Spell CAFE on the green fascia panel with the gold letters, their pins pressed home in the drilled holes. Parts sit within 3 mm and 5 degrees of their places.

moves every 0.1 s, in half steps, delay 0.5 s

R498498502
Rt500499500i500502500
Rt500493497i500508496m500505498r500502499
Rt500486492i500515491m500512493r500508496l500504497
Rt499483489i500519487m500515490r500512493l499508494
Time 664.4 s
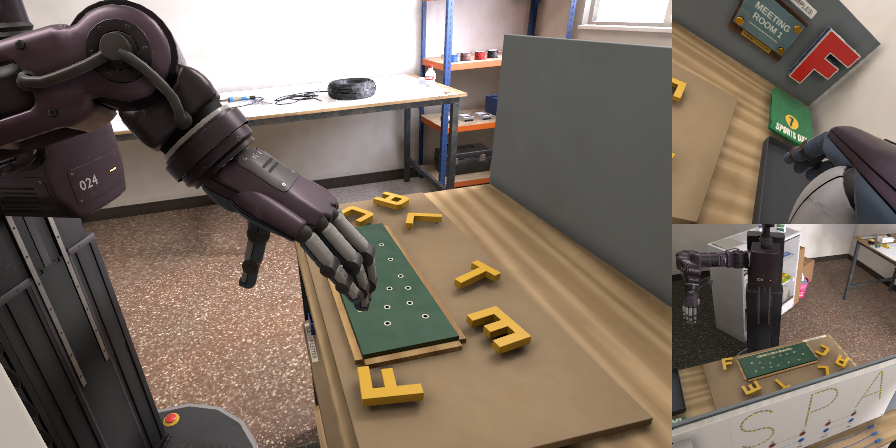C526 R488550330500600500598500482081t513490603i518589604m503590605r489590602l476588586e401520319

Rt500486488i500517487m500514489r500518487l498515487
Ri500511490m500511491l498513488
Rt500496496i500504496r500509492l498511488
Rt500498498l499505494
hold
R500494504
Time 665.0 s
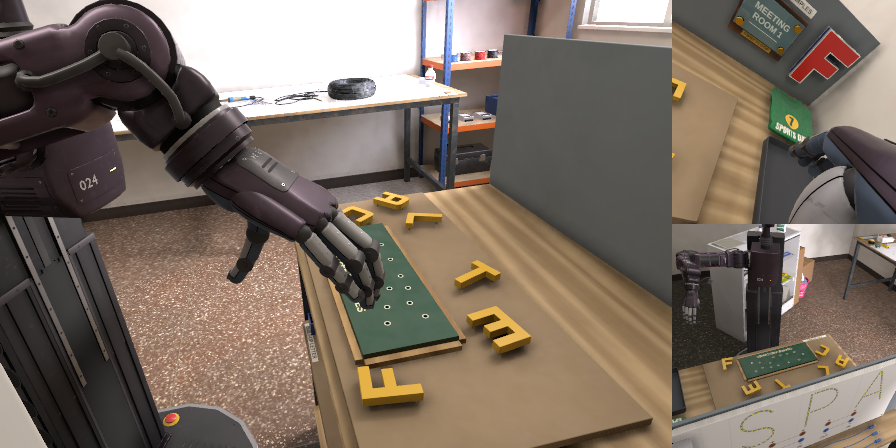C526 R488550330500600500598500482081t512477597i518601598m503600600r489597599l477590584e401520319

R500480504e500482500
R498462504e500464500
R498450502e498454500
R498450502e500458500
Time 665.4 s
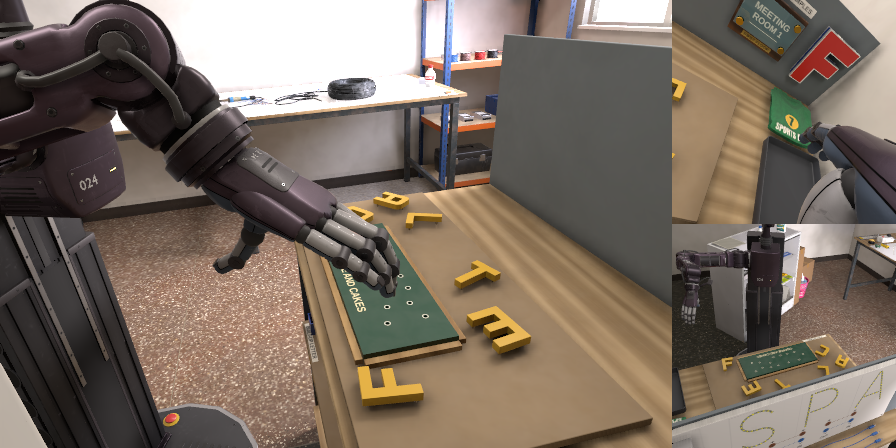C526 R488550330500600500598500482081t512469589i518611590m503610591r489611588l474605570e401520319

R498458502e500460500
R498474502e498470498
hold
hold
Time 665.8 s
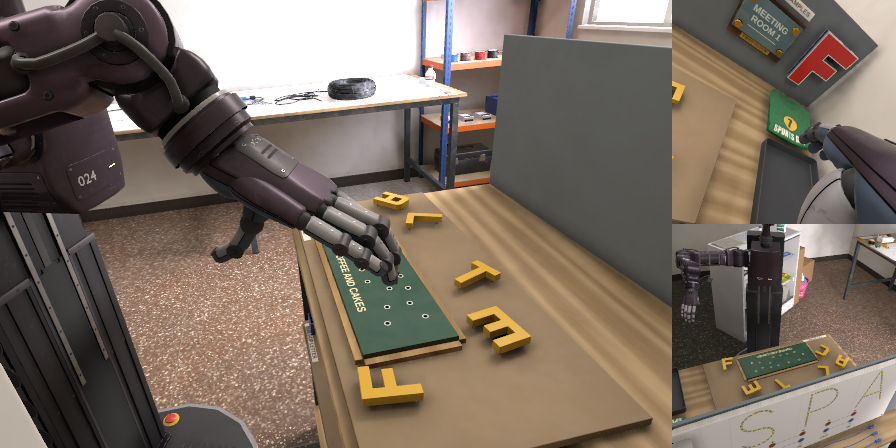C526 R488545330500600500598500482081t512469589i518610590m503611591r489611587l474605570e401515320

hold
R500498504
R500498504
B500500501
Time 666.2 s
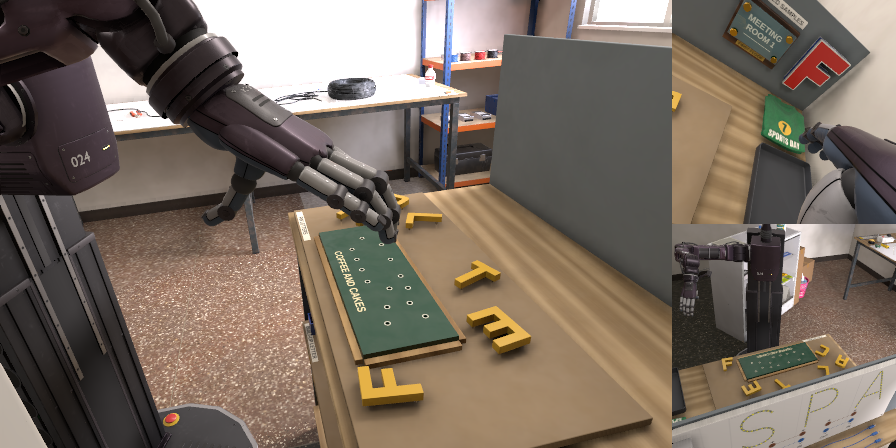C526 R488539330500600500598500482081t512469589i518610590m503611591r489611587l474605570e401509319

B501499506
B503499515
B506498525
B508497535
B510496543
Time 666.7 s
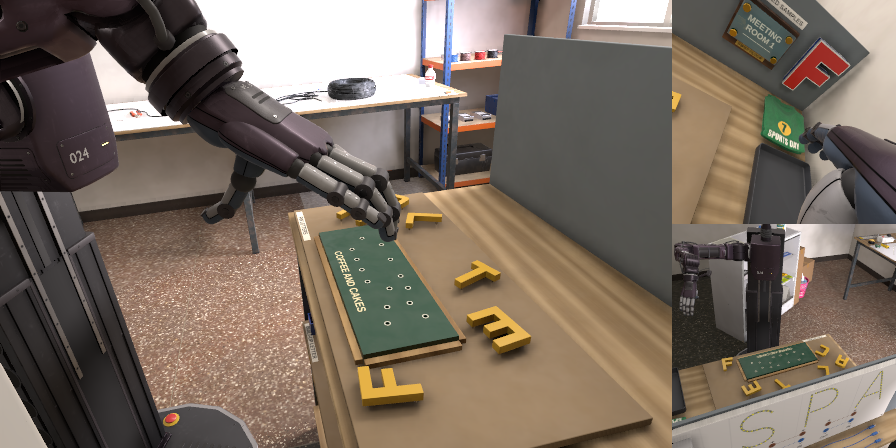C526 R488539330500600500598500482081t512469589i518610590m503611591r489611587l474605570e401509320

B512496552
B513495559
B515495566
B516495572
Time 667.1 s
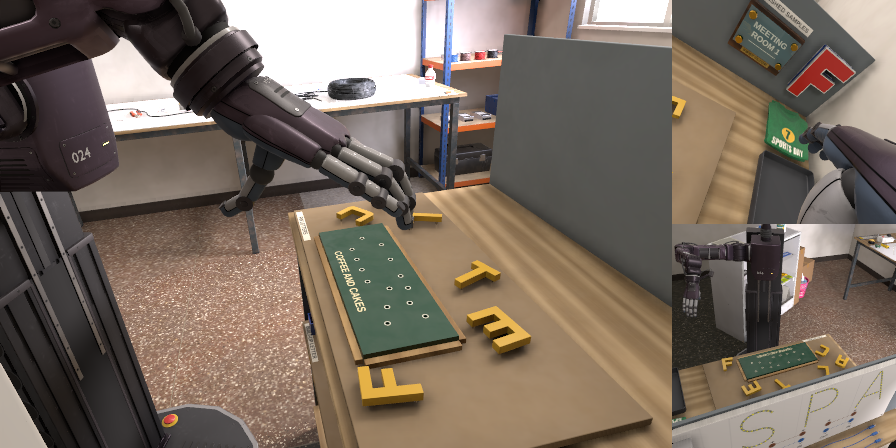C526 R494539336500600500599500487081t512469589i518610590m503611591r489611587l474605570e410509321

B517495577
B518494579
B519493583
B519494584
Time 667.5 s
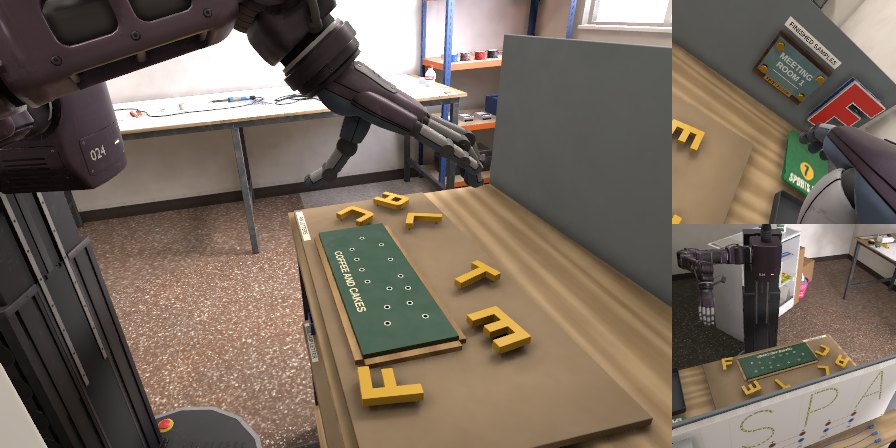C526 R510539352500600500600500500081t512469589i518610590m503611591r489611587l474605570e427509325

B519494584
B518494582
B518494580
B517494576
